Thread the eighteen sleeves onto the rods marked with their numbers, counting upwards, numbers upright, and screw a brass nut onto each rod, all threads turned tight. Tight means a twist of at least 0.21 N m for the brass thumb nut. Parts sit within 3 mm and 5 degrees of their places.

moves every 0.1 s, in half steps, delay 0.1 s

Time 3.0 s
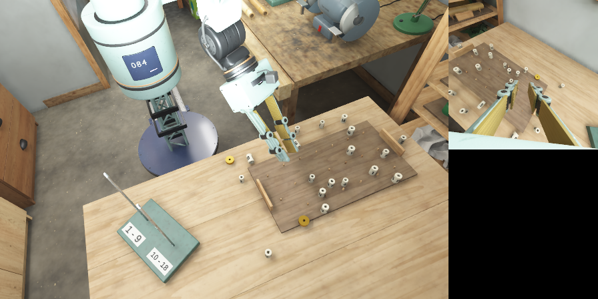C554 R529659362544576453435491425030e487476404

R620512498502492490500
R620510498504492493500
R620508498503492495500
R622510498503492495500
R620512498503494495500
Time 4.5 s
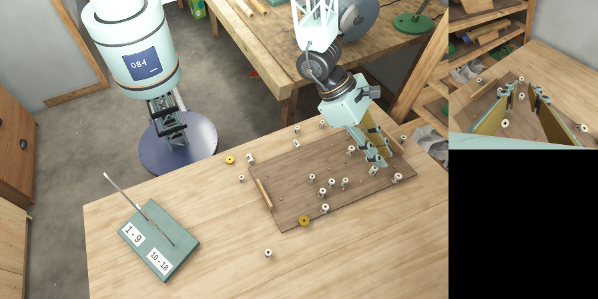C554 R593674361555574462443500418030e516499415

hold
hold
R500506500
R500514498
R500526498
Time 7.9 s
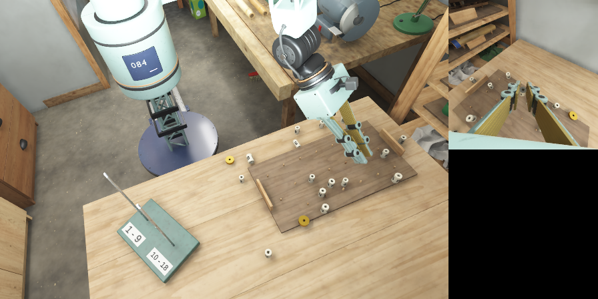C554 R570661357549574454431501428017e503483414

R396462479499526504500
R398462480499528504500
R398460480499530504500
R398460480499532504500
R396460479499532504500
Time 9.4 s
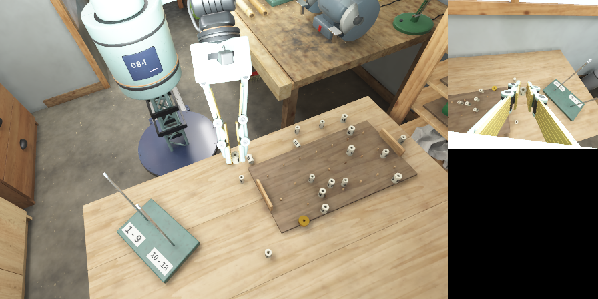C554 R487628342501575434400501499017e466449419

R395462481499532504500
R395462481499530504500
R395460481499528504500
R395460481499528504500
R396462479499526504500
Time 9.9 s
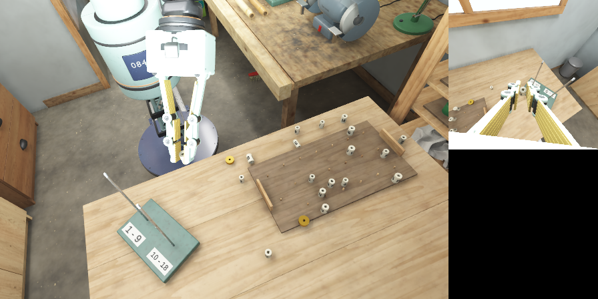C554 R459617337485575436403501524017e450440420

R396464479499524504500
R395468481499522504500
R397470482499520504500
R406478482497516503500
R417486484500510502500
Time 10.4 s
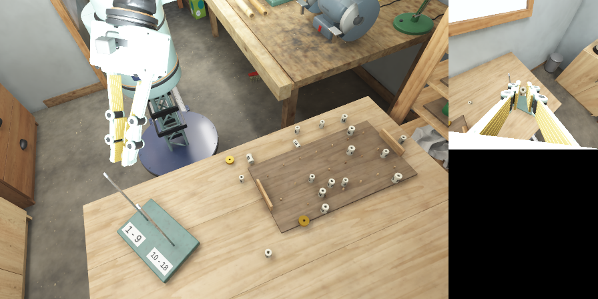C554 R432608332473575440409501542017e434434421

R443502489
R465516494
R486516497497502503500
R496510499
hold
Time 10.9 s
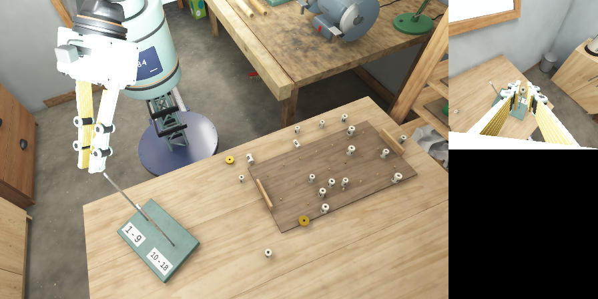C554 R421610330470574440410500545017e430436417

hold
hold
hold
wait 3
R500502500
R500508500
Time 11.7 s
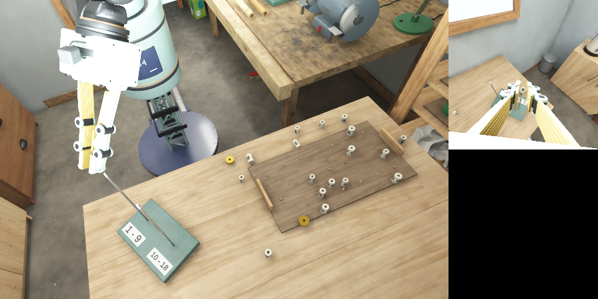C554 R421610330470574440411500545017e430436417

R500510500
R500512500
R500512502
R500512500
R500510500
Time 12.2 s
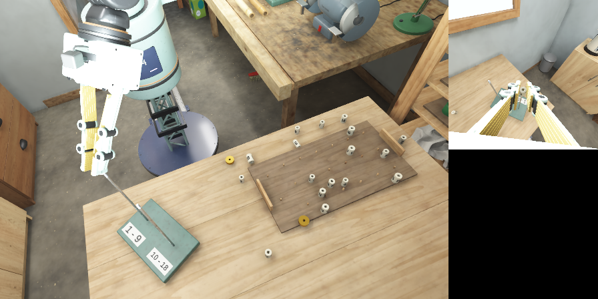C554 R421612330470574440411500545017e432437414

R500510500
R500512500
R500512500
R500510500
hold
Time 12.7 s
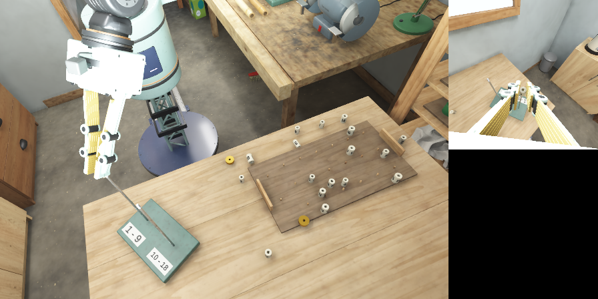C554 R421616330470574440411500545017e433440411

hold
hold
R500506500
R500514500
R500530500
R500546500
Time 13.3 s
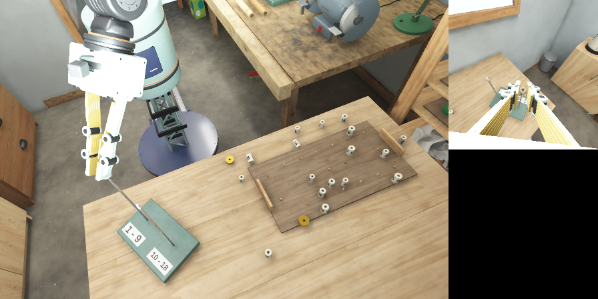C554 R421617330470574440411500545017e433441410

R500558500
R500566500
R500572502
R500572502
R500570502
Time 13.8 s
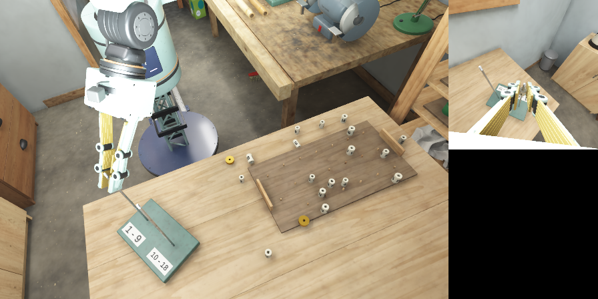C554 R420635330470574439411500545017e441457392

R502572500
R500572502
R500572502
R500572500
R500572500
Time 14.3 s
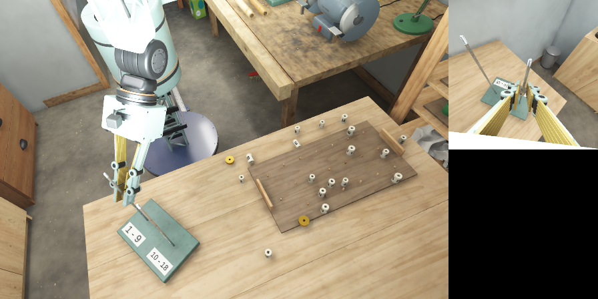C554 R421654330469575441411499546017e448475378

R500572500
R500570502
R500568502
R500568502
R500562500
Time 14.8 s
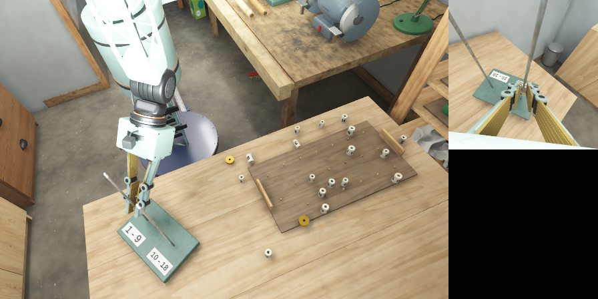C554 R421673330470573439410501545017e453496365

R500552500
R500536500
R500524500
R500514500
hold
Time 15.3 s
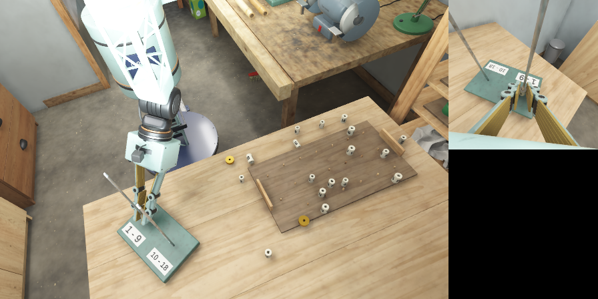C554 R421684330470574440411500545017e454506361

hold
R500500500
hold
hold
R500500500498498500500
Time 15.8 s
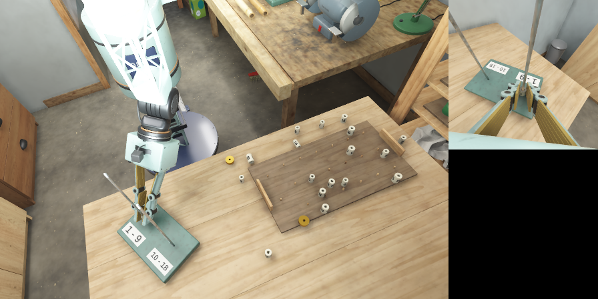C554 R421685330470574440410500544017e454506361

hold
R500500502
R500498500500500500500
R500500500
hold
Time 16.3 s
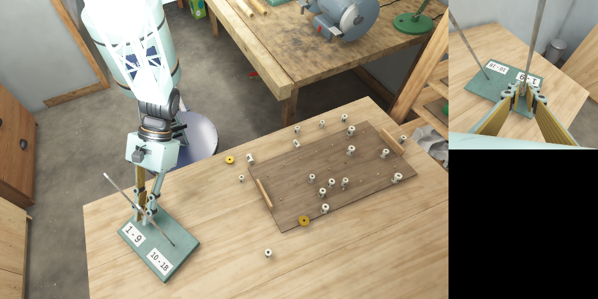C554 R421685330471574440410500544017e454506361

hold
hold
R500498500500500500514
hold
R500500500
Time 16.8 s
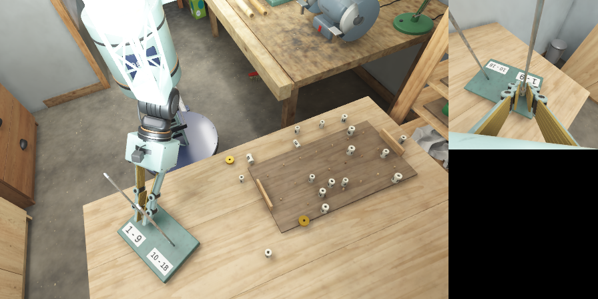C554 R421685330471574439410501543019e454507360

hold
hold
hold
R503496507502502500500
R508490518504504501500
R520478538
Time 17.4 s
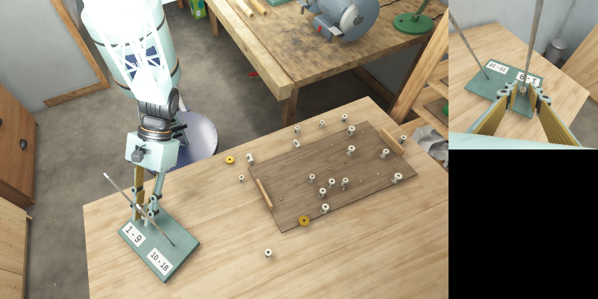C554 R421684331471574439410501544031e455505362

R532468555501498502497
R551464563500490502500
R571468564500482500500
R593480551500476500500
R609490536500472500500
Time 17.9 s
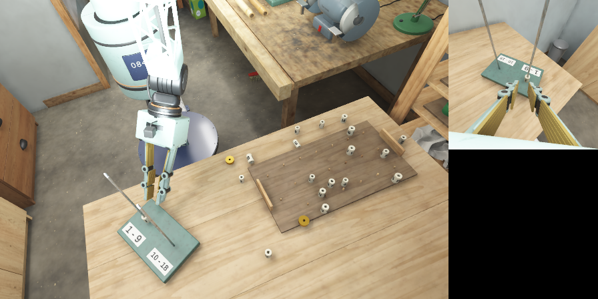C554 R434676346476574437407500536028e472499374

R619496526500468500500
R622496525502464500500
R624496525502460500500
R622498525500458498500
R624498525501454496500
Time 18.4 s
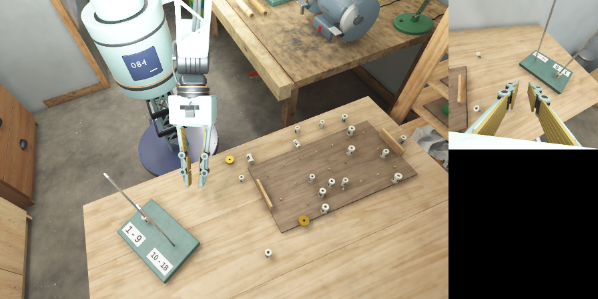C554 R463675353493574433400498509028e488498386

R624498523501452496500
R624498523501450496500
R624498525503448497500
R624496525503448497500
R624496525503446495500
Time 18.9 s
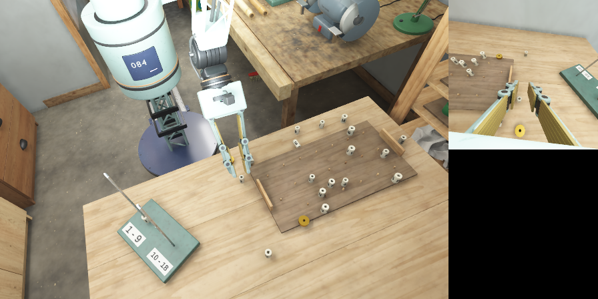C554 R496674360520574436405498468028e497496396

R624496525503444495500
R620496524503444495500
R622496525503444495500
R622496525503444497500
R622494525503444497500
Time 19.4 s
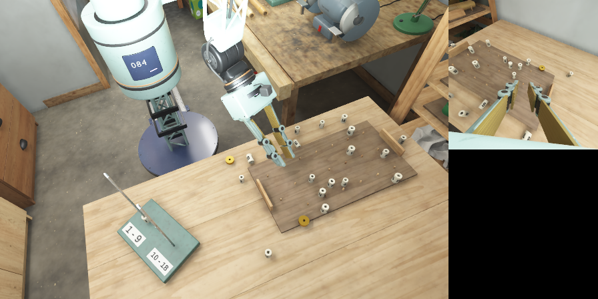C554 R528673367546575452430498429028e498493399

R622494525505446495500
R620496524505446495500
R619494526505448497500
R619494526503450497500
R620494524503452497500
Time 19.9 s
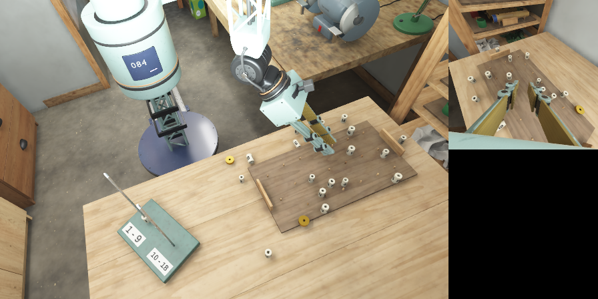C554 R564672375563575481473499404028e500492402

R616496523503454497500
R612496522503458497500
R610496522503462497500
R612496522503464497500
R614498523501466496500
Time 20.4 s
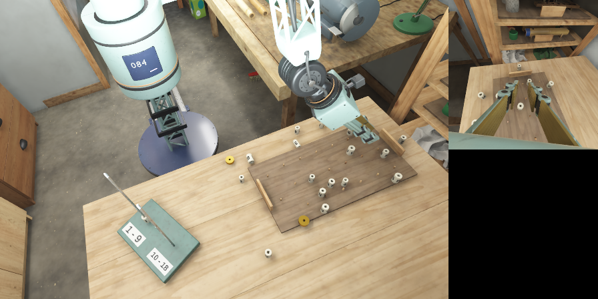C554 R595671382565575507511500401028e507499405

R614504523501470496500
R606514521501476496500
R590524517499482496500
R559532510
R532530505499498496500
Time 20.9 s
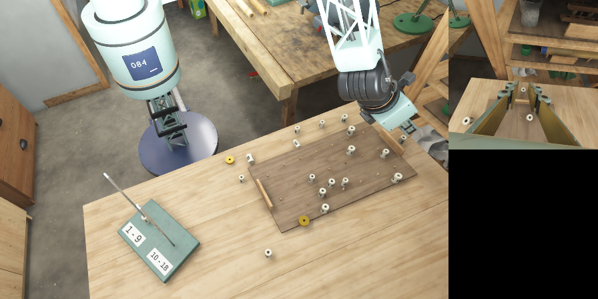C554 R620674388562576522533501406028e517511407

R512520501
R504510499
hold
hold
R500500498
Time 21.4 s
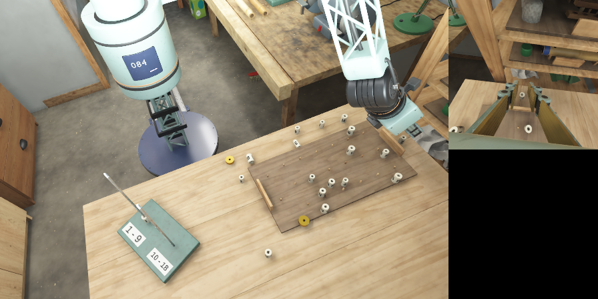C554 R625679389563575523534500406028e519517408

hold
hold
hold
R500508500
R500518500
R500534498
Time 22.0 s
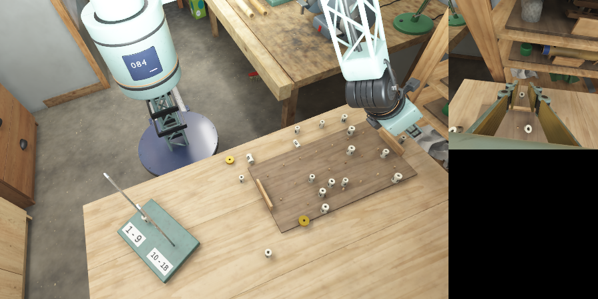C554 R625681389563575523534500406028e520518407

R500542498
R500542498
R500534500
R500518500
R500508500
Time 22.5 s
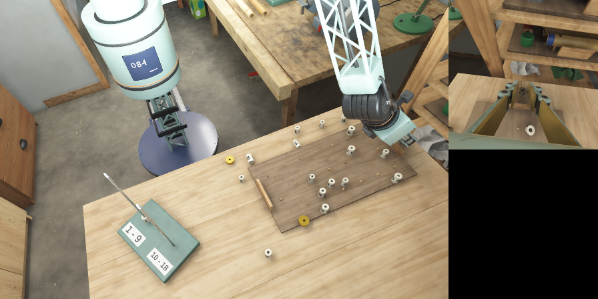C554 R625690388563574523534500406028e522526405

hold
hold
hold
R500500500500500500472
hold
hold
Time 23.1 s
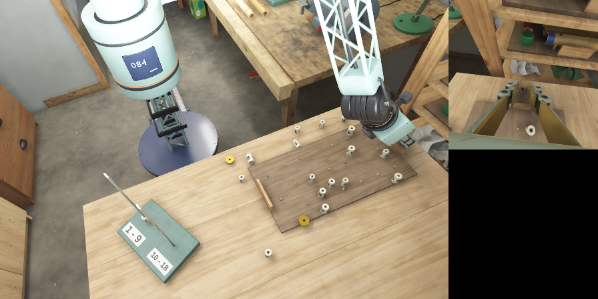C554 R625690388563574523534500406026e522526405

hold
hold
hold
R500492500
R498478500
R496454499
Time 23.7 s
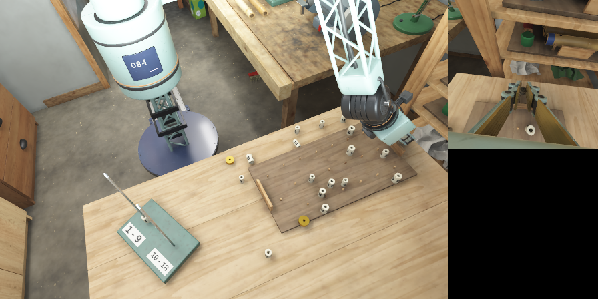C554 R625689388563574523534500406015e522526406

R492432498500502500500
R475420492501508502500
R450420486501514502500
R419434479502520500500
R398448472502526500500
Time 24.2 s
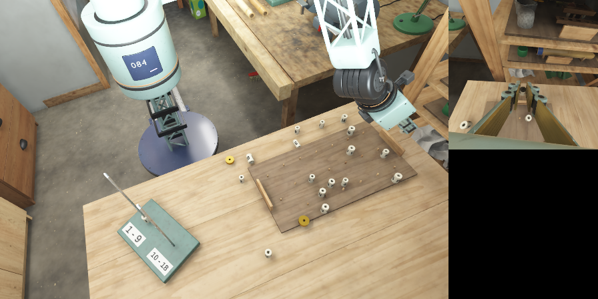C554 R614669385566574515523499403015e513503408

R385456466501530502500
R378456467501532504500
R378456467501536504500
R378458467501538504500
R378458467501542504500
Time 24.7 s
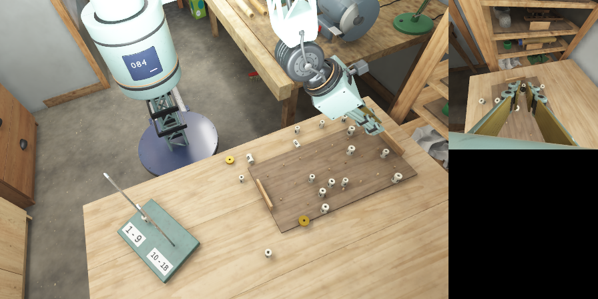C554 R582656376568573493490500400015e496482407

R377458465501546504500
R377456465499548504500
R375456462499550504500
R373456462499552504500
R373456462499554506500
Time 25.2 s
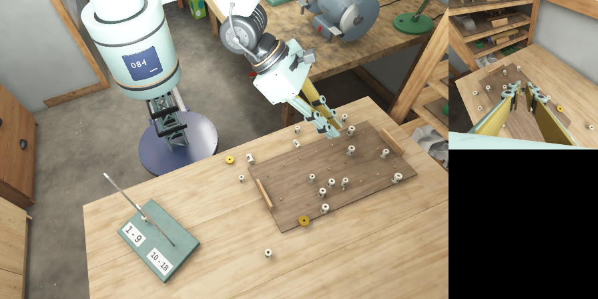C554 R548644366559574467449502414015e482466411

R373454462499556506500
R373456462499556506500
R373456462499556506500
R373456462499558506500
R373454464497558505500
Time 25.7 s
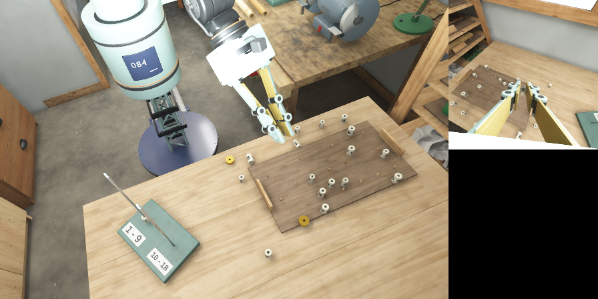C554 R514631356537575444415503447015e470452418

R373454462497558505500
R373454462498556508500
R373454464498554508500
R373456464499552506500
R373456464497552505500
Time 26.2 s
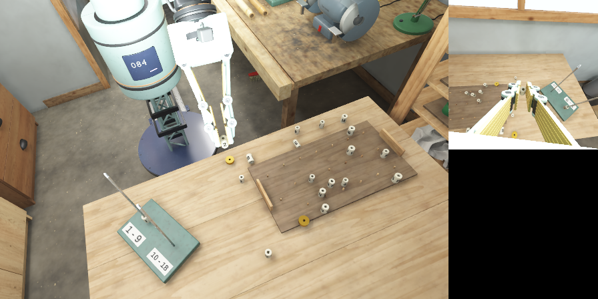C554 R483620348510575435401502487015e459442423

R371456463499548506500
R373458464499546506500
R371462461499542504500
R373466462499540504500
R373472464499536506500
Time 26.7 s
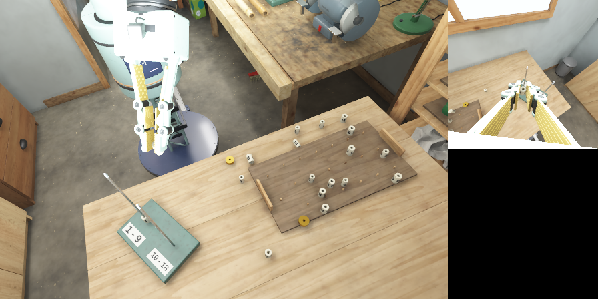C554 R449608338484576436403501526015e442434426

R381480465497530505500
R400496470497520503500
R423512478497514503500
R454526485
R481530493
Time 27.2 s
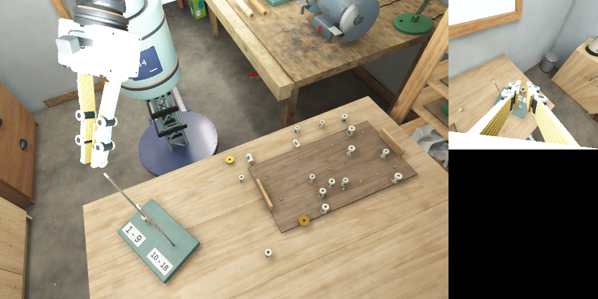C554 R421608331471575441410501544015e429434419

R495524497
R498512500
hold
hold
hold
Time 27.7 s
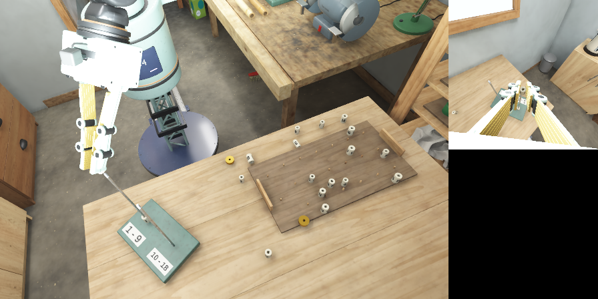C554 R421611330470574440411500545015e431436416

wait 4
R500502500
R502508499
R502512499
R502512500
R500510502
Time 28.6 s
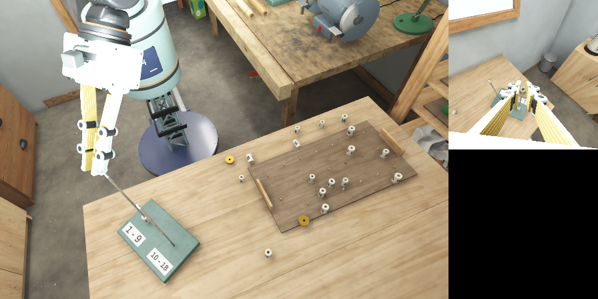C554 R421612330470574440411500545015e432437415

R500510500
R500512498
R500512500
R500508500
hold
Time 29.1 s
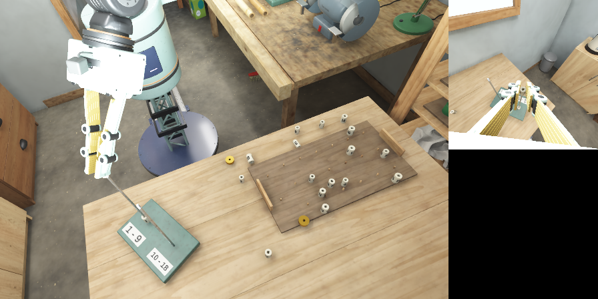C554 R421615330470574440411500545015e433439412

hold
hold
R500506500
R500516500
R500532500
R500546500
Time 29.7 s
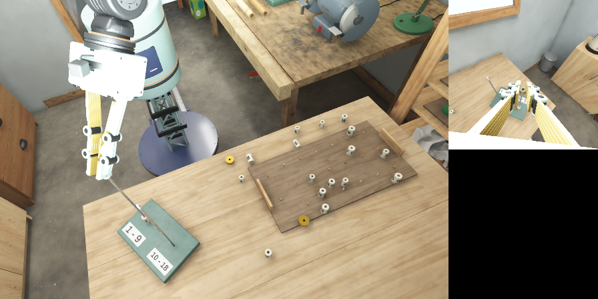C554 R421617330470574440411500545015e434441410

R500558500
R500566500
R500570500
R500570500
R502570500
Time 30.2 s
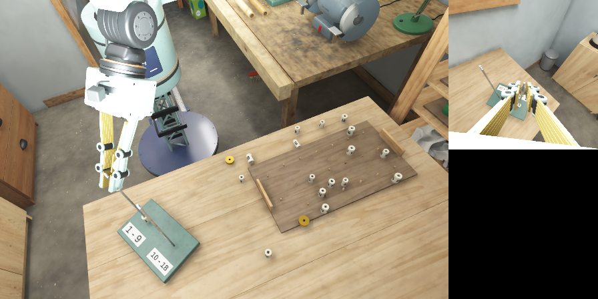C554 R421633330469574441411500545016e440453396

R500572500
R500572500
R500570500
R500570500
R500572500
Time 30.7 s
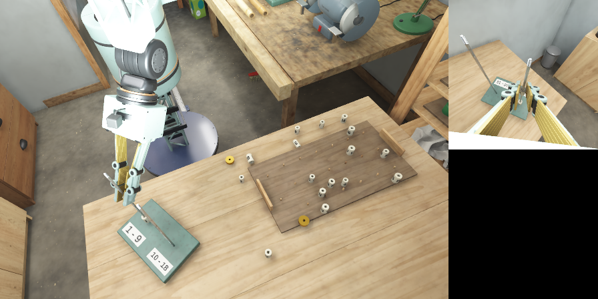C554 R421654330470574440411500545015e448476378

R500570502
R500568500
R500560500
R500550500
R500538502
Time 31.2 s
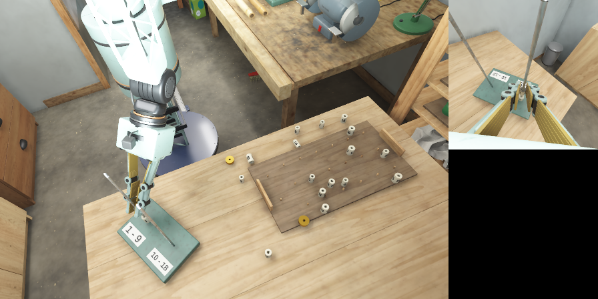C554 R421671330470574440411500545016e452491368

R500524500
R500512500
hold
hold
hold
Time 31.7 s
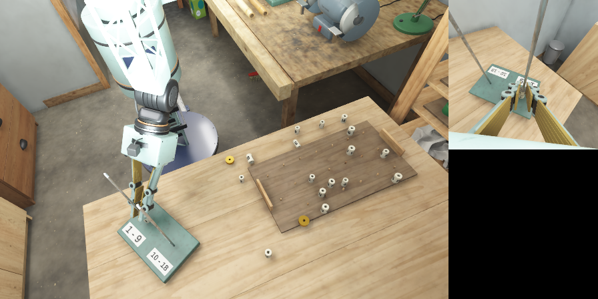C554 R421677330470574440411500545015e453497365

R500500500500500500514
hold
hold
hold
hold
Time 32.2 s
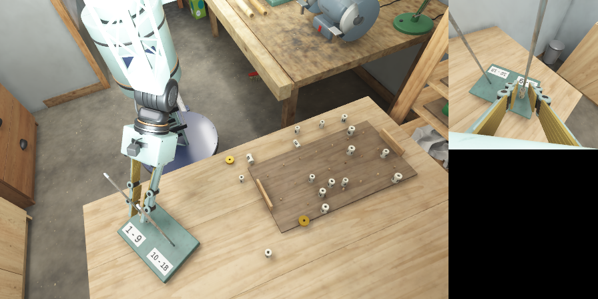C554 R421677330470574440411500545030e453497365

hold
R504500509
R509498521
R521492540
R537488554500496500497
R559488555500486500500
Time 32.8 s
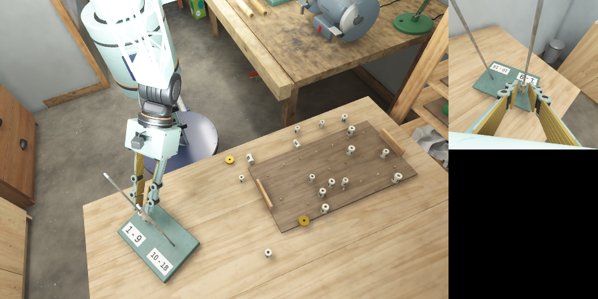C554 R425675338471574440410501544030e460497369

R578490543500474502500
R589492525501466502500
R592494512502462500500
R585496506500462498500
R581496507500462498500
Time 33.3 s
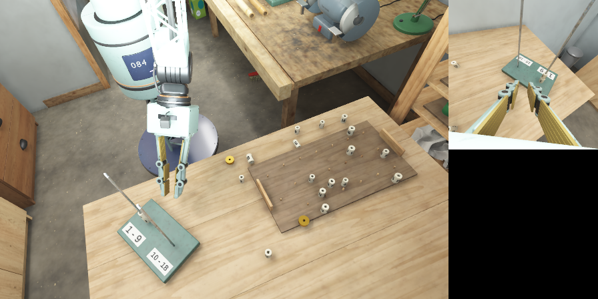C554 R448673345488574434401499516027e473496377

R574496509501460496500
R571494511501460496500
R569496510501458496500
R571496513501458496500
R569496514501458496500
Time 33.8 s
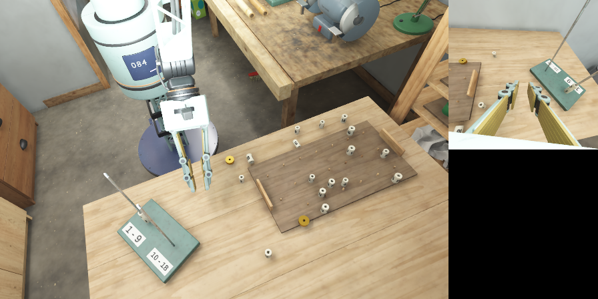C554 R467672348512574434402498481027e475495378

R571496521501458496500
R569498531501460496500
R568502543501460496500
R567512547501464496500
R562522541501470496500
